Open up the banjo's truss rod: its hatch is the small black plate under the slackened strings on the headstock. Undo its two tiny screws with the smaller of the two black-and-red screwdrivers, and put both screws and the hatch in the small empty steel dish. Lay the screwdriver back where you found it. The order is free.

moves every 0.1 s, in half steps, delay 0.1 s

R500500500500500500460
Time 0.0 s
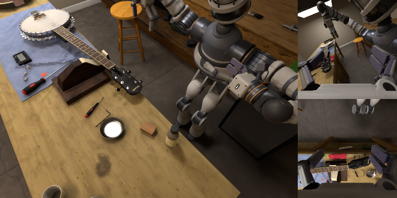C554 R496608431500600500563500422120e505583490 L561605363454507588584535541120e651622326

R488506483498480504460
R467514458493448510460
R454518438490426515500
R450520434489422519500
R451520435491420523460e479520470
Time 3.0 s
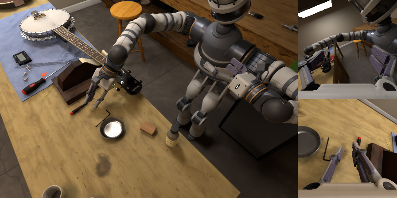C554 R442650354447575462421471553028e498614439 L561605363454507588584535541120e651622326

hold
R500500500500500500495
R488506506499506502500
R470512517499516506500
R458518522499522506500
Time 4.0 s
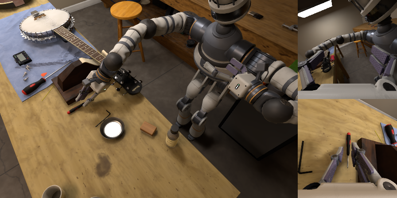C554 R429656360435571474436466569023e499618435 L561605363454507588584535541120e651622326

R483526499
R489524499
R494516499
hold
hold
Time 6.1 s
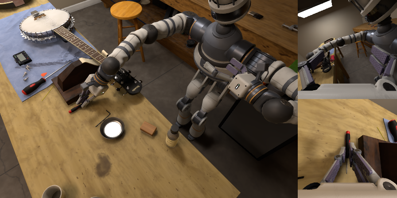C554 R428661361437574477436467569009e500622432 L561605363454507588584535541120e651622326

R527498517510500483500
R529500518510500483500
R530502516510502485500
R529500514509502486500
R520500509507500490500
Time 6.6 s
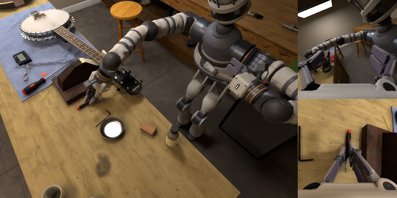C554 R435661365446583483432470567009e501619432 L561605363454507588584535541120e651622326

hold
hold
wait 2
R500500500500500500518
hold
R500498500
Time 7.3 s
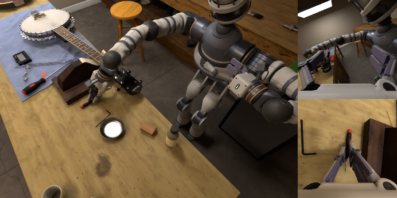C554 R438661367451586487431471566009e501619432 L561605363454507588584535541120e651622326

hold
R500496500
R496496498499500502500
R486492491493502505500
R477490482486504511500
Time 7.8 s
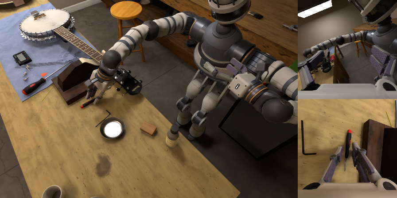C554 R438660367451586487431471566027e502618431 L561605363454507588584535541120e651622326

R470496479481504516500
R468504478481504516500e489514510
R477512482489504510500e499522497
R485514489
R495510493
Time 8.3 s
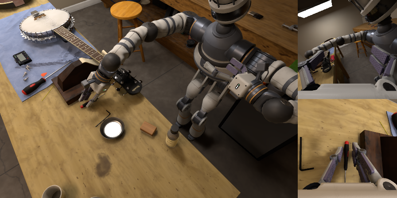C554 R432660362442578478436473572027e501621432 L561605363454507588584535541120e651621326

hold
hold
R498502499
hold
hold
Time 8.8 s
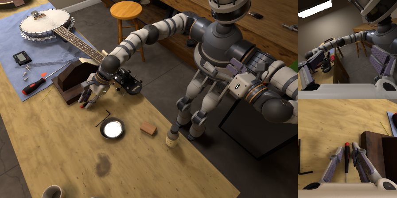C554 R431661361441578478437473573027e502622430 L561605363454507588584535541120e651621326

R498502499500500500473
R498504499
R500504500
hold
R500504500500500500500
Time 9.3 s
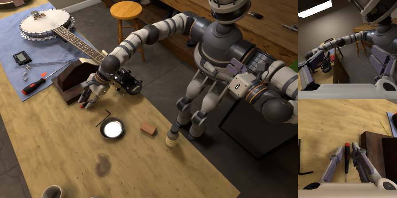C554 R431661361441577478437473573024e502622430 L561605363454507588584535541120e651621326

hold
hold
hold
R501494503
R501488503
R503478504
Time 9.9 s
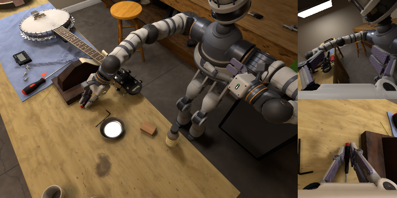C554 R431661361441577478437472573015e501622431 L561605363454507588584535541120e651621326

R505472503
R506466505
R505466507
R502478505
hold
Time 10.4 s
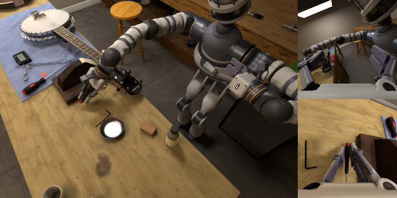C554 R432653362441577478437473573015e501618432 L561605363454507588584535541120e651621326

hold
hold
hold
R509468504498498504500 L484504506511494485460
R518436509496498505500 L467506509525488472460
R523418513496498505500 L461506512530484465460
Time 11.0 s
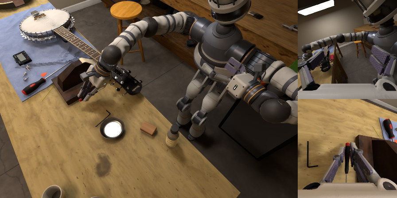C554 R433651363440576477437472573015e501615434 L560606363453506588585530544120e651621326

R523422513496498505500e498456532 L462508510530484465460
R525424512496498505500e498462532 L461508508528484465460
R529426514494498504500e499464535 L460508510528482465460
R538430514493496501500 L462508510530482465460
R548438516492494498500 L460510510530482465460
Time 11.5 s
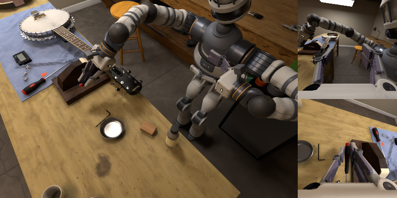C554 R439630366437572472437473573015e499603444 L549607366442500581581490558080e649620325

R558446519489492495500 L460508510530484465460
R567452521485490490500 L460508510529484463477
R575460520484488488500 L463508509528482465500
R579464520485486486500e490486557 L462508510530482465500
R582472519486486487500e492492554 L460508510530484465500
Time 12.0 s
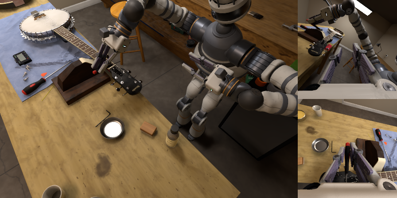C554 R457615371443570457430486570015e498594459 L538610369429501571559447560030e646617325

R582478519485488489500e493494552 L460508510529484463500
R582484519484488488500 L460508510528482465500
R582488519485488486500 L462508510530482465500
R583498517485488486500 L460512510531482464500
R583500516484486488500 L460510510529484463500
